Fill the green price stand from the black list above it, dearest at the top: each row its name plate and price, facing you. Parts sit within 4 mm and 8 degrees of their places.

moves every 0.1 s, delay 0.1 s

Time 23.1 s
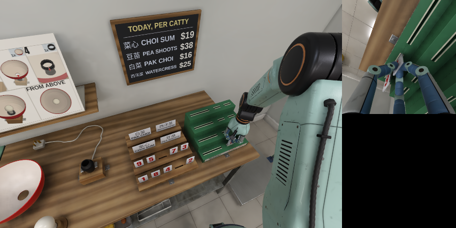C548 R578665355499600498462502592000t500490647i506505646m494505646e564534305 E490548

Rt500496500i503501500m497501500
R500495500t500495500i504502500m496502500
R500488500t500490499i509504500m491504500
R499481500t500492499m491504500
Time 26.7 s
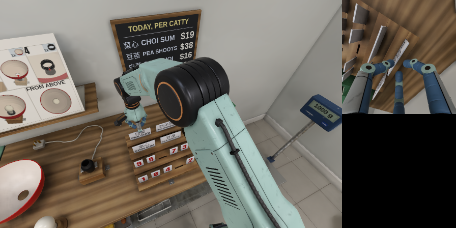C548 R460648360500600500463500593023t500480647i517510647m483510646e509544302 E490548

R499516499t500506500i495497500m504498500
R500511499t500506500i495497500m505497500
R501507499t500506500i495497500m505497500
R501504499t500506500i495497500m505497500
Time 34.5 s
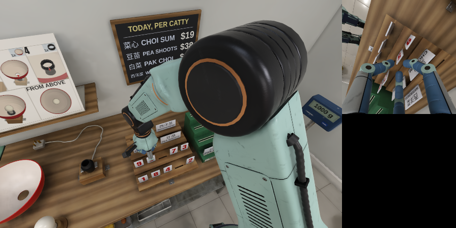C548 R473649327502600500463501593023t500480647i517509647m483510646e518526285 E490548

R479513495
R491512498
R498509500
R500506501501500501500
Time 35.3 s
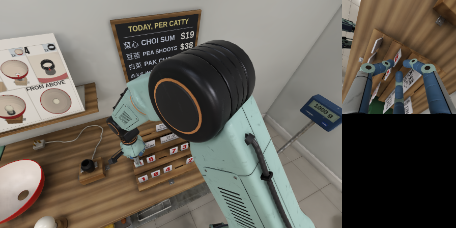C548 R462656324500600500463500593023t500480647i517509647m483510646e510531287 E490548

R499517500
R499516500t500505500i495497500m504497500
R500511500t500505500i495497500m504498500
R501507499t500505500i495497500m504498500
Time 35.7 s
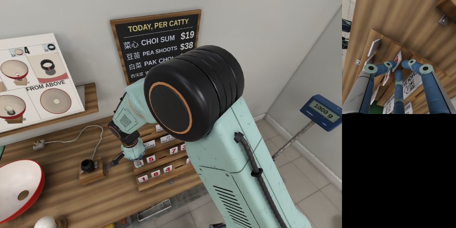C548 R462661324501600500463500593015t500484647i513508647m486508646e508534289 E490548

R501504499t500505500i495497500m504498500
R500503499t500506500i495497500m504498500
R500501499t500500499i500500499m504497500
R500494500t500499499m504497500
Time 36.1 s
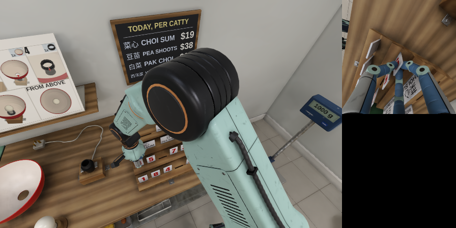C548 R462663324500600500463500593006t500489647i508506647m490507647e507535289 E490548

R500486500m505496500
R500475500t500503499i498498499m501499499
R500466500t500510496i491494495m507495494
R501459501t500515492i484490490m514491489
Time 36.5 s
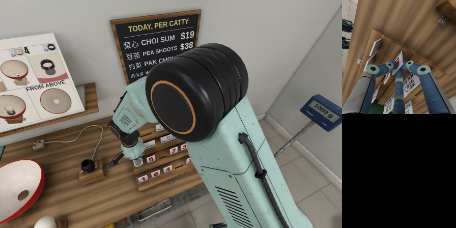C548 R462657324500600500463500593005t500487647i509506646m493505648e510532287 E490548

R504458502t500518490i481488487m518488486
R515465505i483488488
R527474511t500516491
R539486516
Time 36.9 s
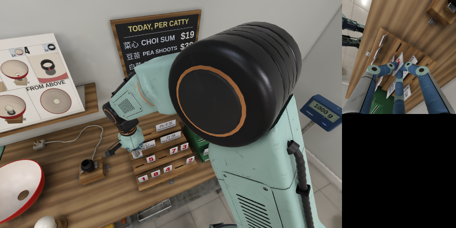C548 R466640325500600500463500593000t500490646i505505645m494504646e518524281 E490548

R547494518
R550499519
R549501519
R550502520
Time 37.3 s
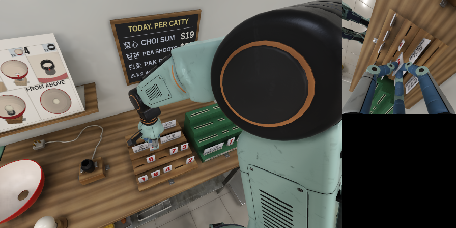C548 R484636333500600500463500593000t500490646i505505645m494504645e528520280 E490548

R550503519
R550503520500500500500i485487488m516488488
R550503520
R549503519
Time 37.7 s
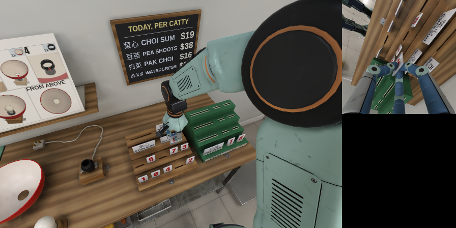C548 R507637341499600500463500593000t500490646i505505645m494504646e536518282 E490548

R549503519
R549503520
R550503519
R550503519
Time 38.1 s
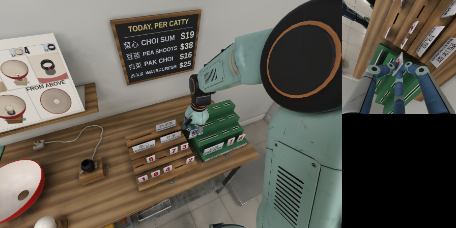C548 R528638350499600500463500593000t500490646i505505645m494504645e543519286 E490548

R549503519
R550503520
R550503520
R550503520
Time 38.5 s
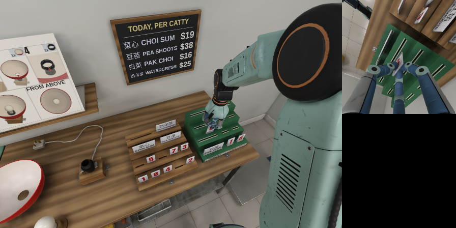C548 R551640359500600500463500593000t500490646i505504645m494504645e550522292 E490548

R549503519i485486488m515487488
R549503519
R549504519
R543508517
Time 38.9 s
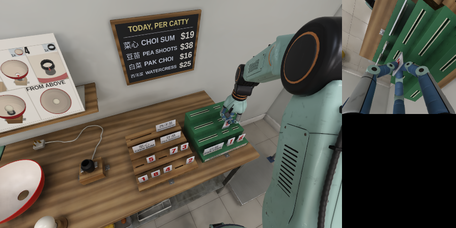C548 R572641367500600500463500593000t500490646i505504645m494504645e559528299 E490548

R535513514
R520514508
R508514503
R501510500
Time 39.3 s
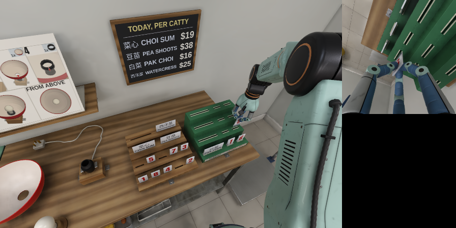C548 R587646373500600500463500593000t500490646i505504645m494504645e566534305 E490548

R500506500i486485488
hold
hold
hold
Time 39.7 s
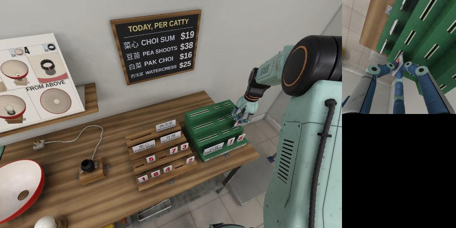C548 R588649374500600500463500593000t500490646i505504645m494504645e567536306 E490548

Rm514487489
hold
hold
R500503500500499500500
R500506500500497500500
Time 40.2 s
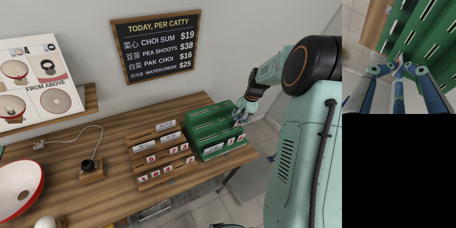C548 R588649374500600500462500593000t500489646i505504645m494504645e566535306 E490548

R500507500
R500507500
R499508500499500500500
R499509501499500499500
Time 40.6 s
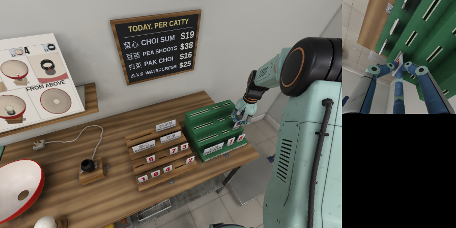C548 R588652373500600500460500592000t500489646i505504645m494504645e567537307 E490548

R499508501
R499507500499500499500
R500504500t499517490i487485488m513487489
hold
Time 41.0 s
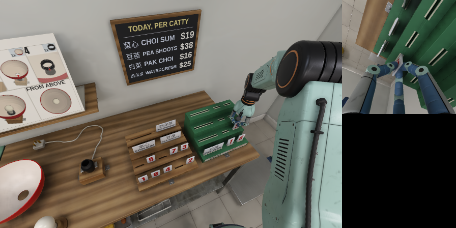C548 R587655374502600499460502592000t500489646i505504645m494504645e567539309 E490548

hold
R500501500t499513493i489490492m510491493
Rt500505498i497496498m504497498
R500501500t500499500i501500500m499501500
R500500500t500497500i503501500m497501500
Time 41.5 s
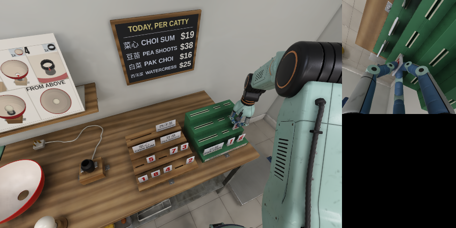C548 R588656374502600499460502592001t500489646i506504645m493504646e567539310 E490548

R500495500t500495500i504502500m496502500
R500487500t500491499i510505500m491505500
R500479500i510505501
R498475499t500497500
